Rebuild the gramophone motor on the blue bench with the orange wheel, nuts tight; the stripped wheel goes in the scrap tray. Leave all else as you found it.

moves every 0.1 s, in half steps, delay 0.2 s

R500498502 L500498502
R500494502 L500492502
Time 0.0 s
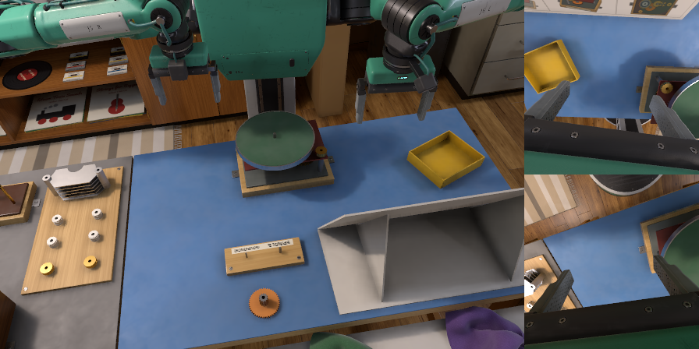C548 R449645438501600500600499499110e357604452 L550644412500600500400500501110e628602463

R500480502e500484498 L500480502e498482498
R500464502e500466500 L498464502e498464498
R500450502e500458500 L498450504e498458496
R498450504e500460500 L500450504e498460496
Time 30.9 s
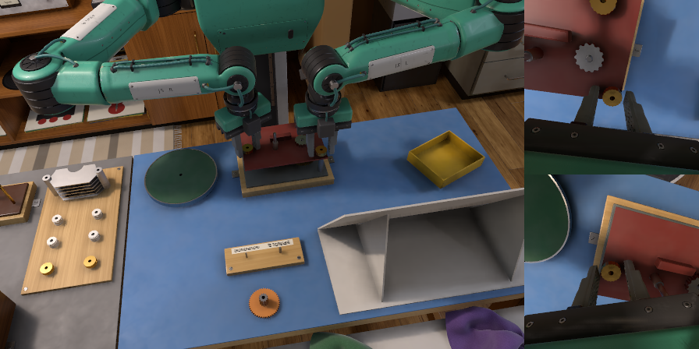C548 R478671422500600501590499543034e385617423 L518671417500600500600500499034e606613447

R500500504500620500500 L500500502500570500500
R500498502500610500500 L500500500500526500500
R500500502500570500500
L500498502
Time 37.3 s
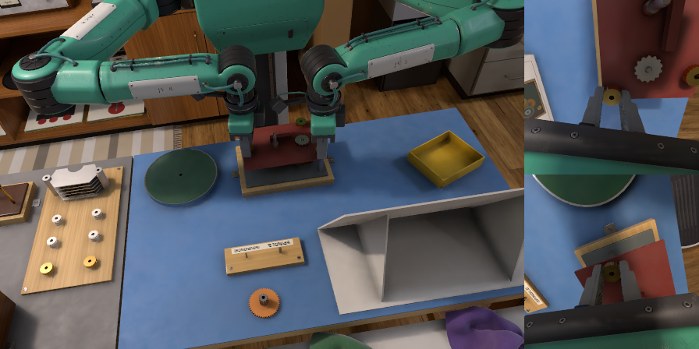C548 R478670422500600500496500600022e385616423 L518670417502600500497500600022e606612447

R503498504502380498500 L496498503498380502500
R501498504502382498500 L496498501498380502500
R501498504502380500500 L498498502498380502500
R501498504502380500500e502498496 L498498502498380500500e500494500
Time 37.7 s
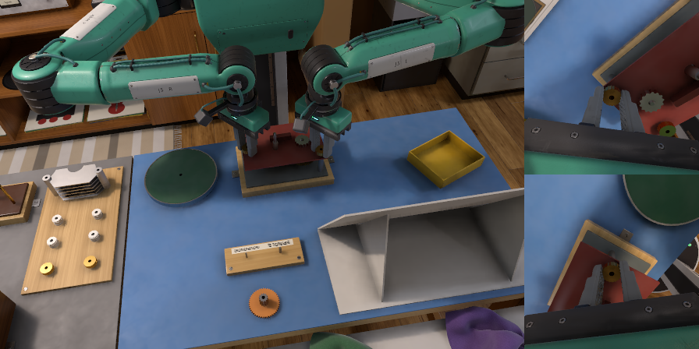C548 R478670422500600500419500559022e385617423 L518670417501600500420501560022e606611447

R501498504502382500500 L498498502498380500500
R501498504502388500500 L498498502498388500500
R501498504502430500500 L498498502498430500500
R500498504500476500500 L500498502498474500500
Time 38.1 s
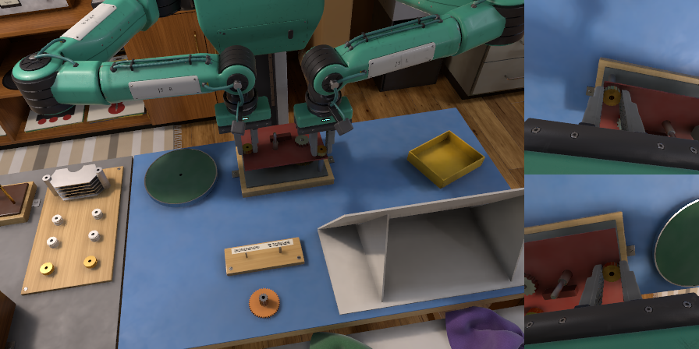C548 R478670422500600500407500464022e385617423 L518670417501600500407501465022e606610447

R500498504500496500500
hold
R500498504500508500512 L500498502498510500512
R500498504500546500500 L500498502498550500500e500498500
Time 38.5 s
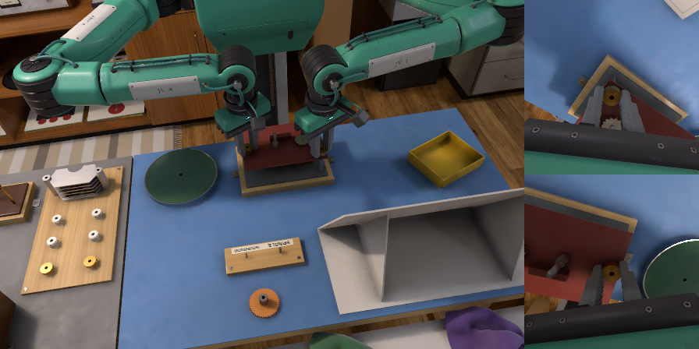C548 R478670422500600500416500446022e385617423 L518670417500600500416501445022e606610447

R500498502500586500500e500496498 L500498502500594500500
R500498502500604500500 L500498502500616500500
R500498502500608500500 L500500502500620500500
R500500502500608500500 L500500502500620498500e498504498
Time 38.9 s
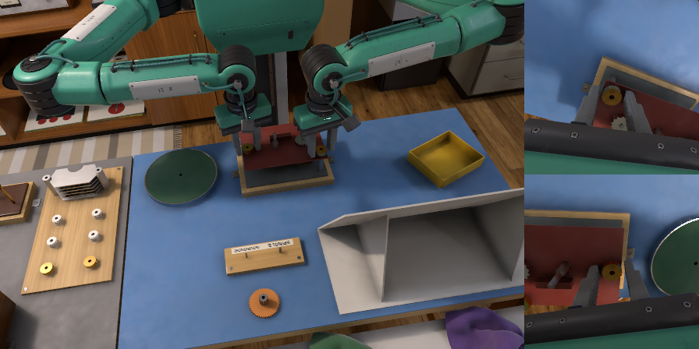C548 R478670422500600500403500476034e385617423 L518670417501600500402500479034e606610447

R500498502500610500500 L500498502500620498500
R500498502500608500500e502496498 L498498502500618500500
R500498502500608500500 L500500502502618500500
R500498502498608502500 L500498502500620500500e500502500
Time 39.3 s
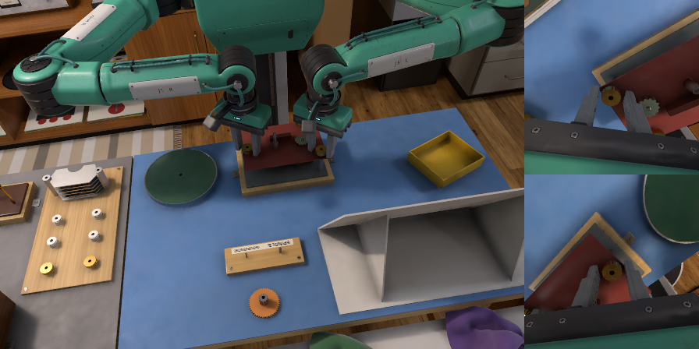C548 R478670422501600500422500562034e385617423 L517670417501600499431501572034e606611447

R500500502500608502500e504500499 L500498502500620500500
R500498502500608500500 L500498502500620500500
R500498502498610500500 L500498502500620500500
R500500504498608500500e500500498 L500500502500618500500
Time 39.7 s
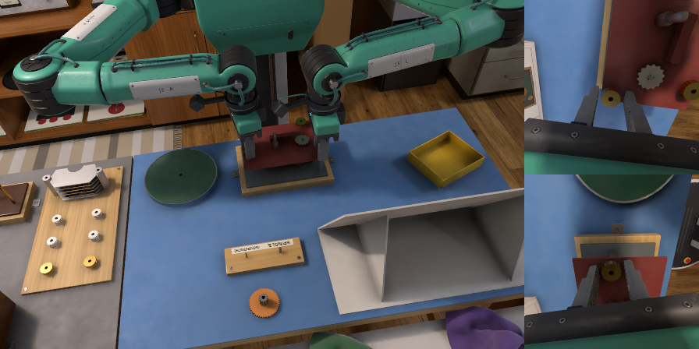C548 R478670422500600500481500598034e385617423 L517670417500600500501500600034e606611447

R500498502500608500500 L500498500500618500500
R500498502500608500500e500498498 L500498500500620500500
R500500502500608500500 L500498502500620500500
R500498502500608500500 L500498502500618500500e500500500
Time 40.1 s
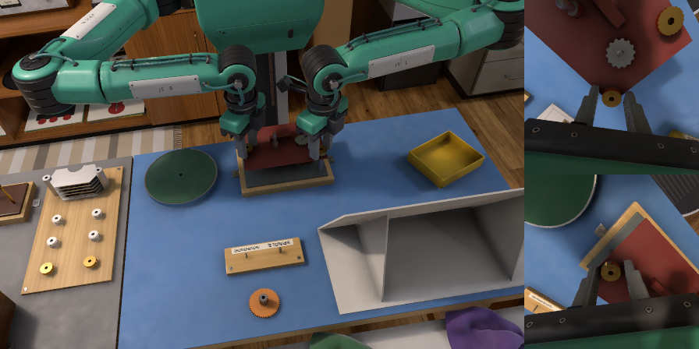C548 R478670422500600500559500581034e385616423 L518670417500600500579500561034e606613447

R500498502500608500500e500498500 L500500502500618500500
R500498502498610500500 L500498502500620500500
R500498502498608500500 L500496502500612500500
R500500504500608500500e502498500 L500500502500570500500
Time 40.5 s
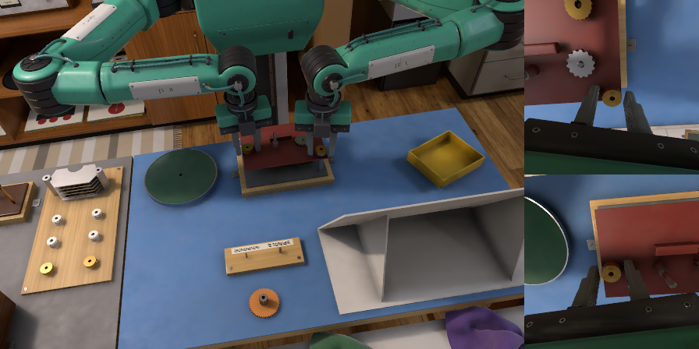C548 R478670422500600501599500513034e385616423 L518671417501600500597499476034e606613447

R500498502500600500500 L500500502500516500466
R502498502498564500500 L500498502500454500500e500494500
R500498502498514500466 L500496502498406500500
R500498502500454500500 L498496504498384500500
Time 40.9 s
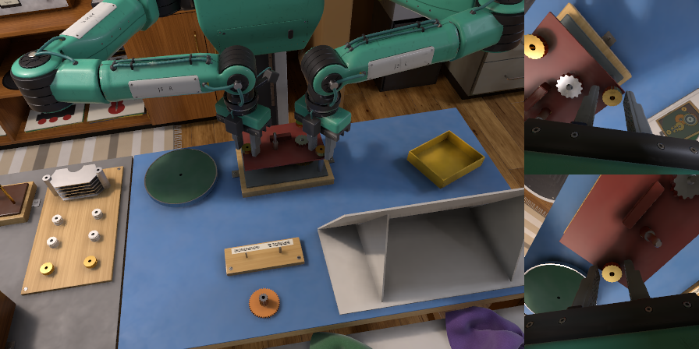C548 R478670422500600501579500438034e385615423 L517671417501600500573499432028e606614447

R500498502500406500500 L498496504500380500500
R500498502500384500500e500500500 L498496504500382500500e496494498
R500498502502380500500 L498496504498382500500
R500498502502380500500 L498496504498382500500
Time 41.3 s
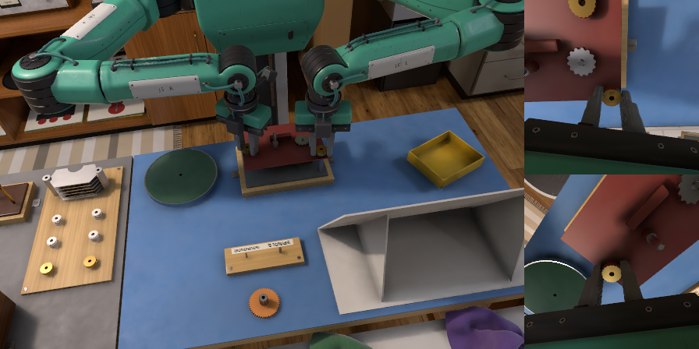C548 R478670422500600500595500470024e385616423 L518671417501600500599499514024e606613447

R502498502500380500500 L498496504500380500500
R502498500500382498500e502500500 L498496504500382502500e500496500
R502498500500380498500 L498496504498382502500
R502498502500380500500 L496496503498382500500
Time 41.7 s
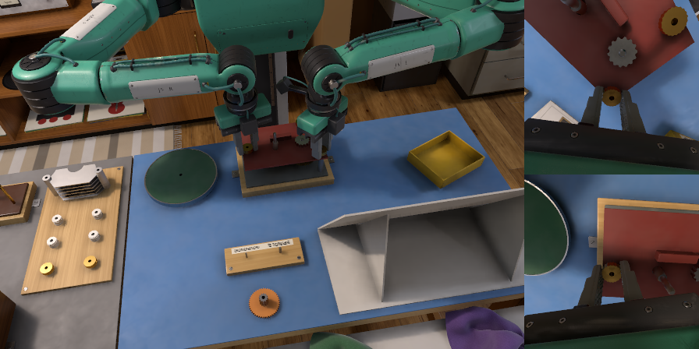C548 R478670422500600500583500555024e385616423 L518671417501600500551500586024e606612447

R502498502500380500500 L496496503500382500500e498500498
R504498502502380498500 L496496503498382502500
R504498502502380498500 L496496503498380502500e500496500
R504498502500380498500 L498496504498380502500
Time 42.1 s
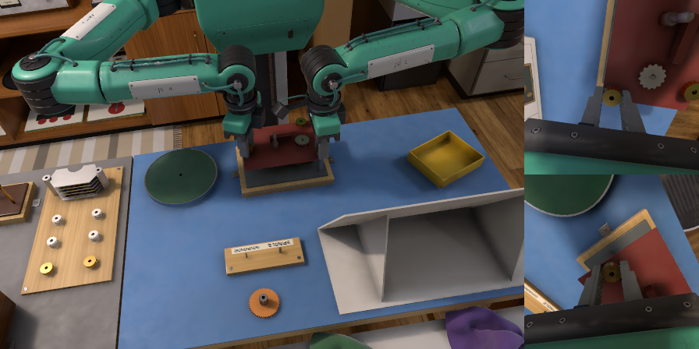C548 R478670422500600500521500598024e385616423 L518671417502600500477500597024e606612447

R504498502500380500500e500500498 L498496504498382502500
R503498504502380500500 L498498502498382500500e496496498
R503498504502380500500 L498498502500382502500
R501498504502380500500 L498498504500382502500e500496500
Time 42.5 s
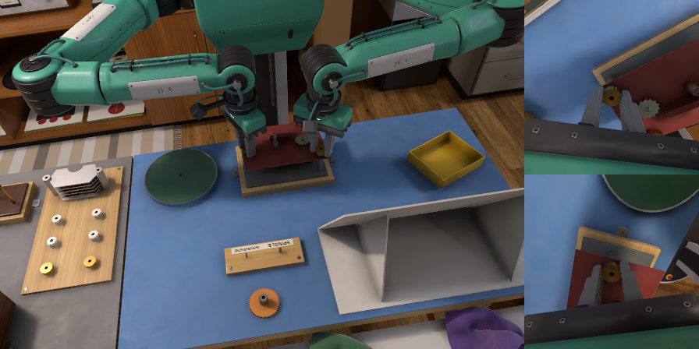C548 R478670422500600500437500577024e385617423 L518670417501600499410501543024e606611447

R501498504502382498500 L500498504500390502500
R501498504502382498500 L500492502500430500500
R500498504500388498500e502498500 L500488502500474500500
R500494504500430500500
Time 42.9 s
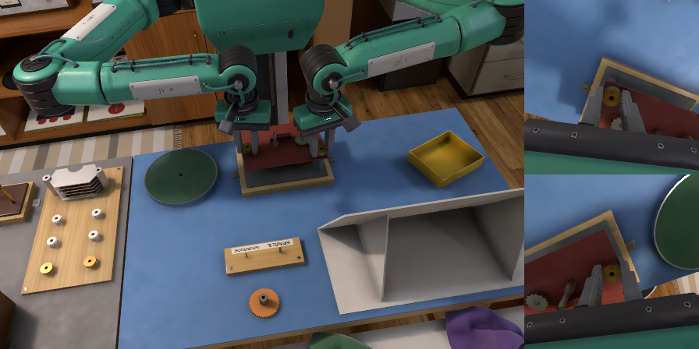C548 R478670422500600500400500500024e385617423 L518670417501600500409501459024e606610447

R500488504500476500500
L500498502
R500496502500500500500
hold
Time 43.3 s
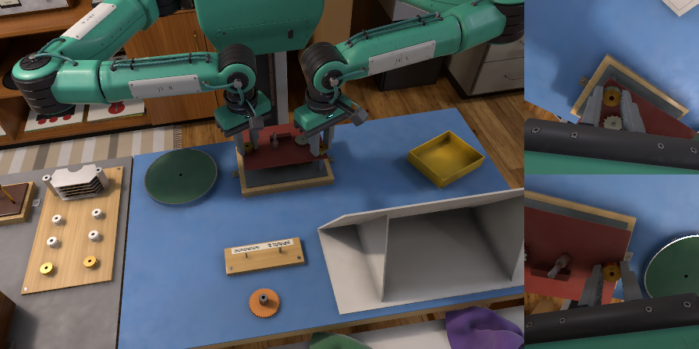C548 R478669422500600500414500449024e385616423 L518669417501600500414500449024e606609447

hold
R500490502 L500492502
R498482500 L500482502
R494472497500506500500 L506470503500504500500
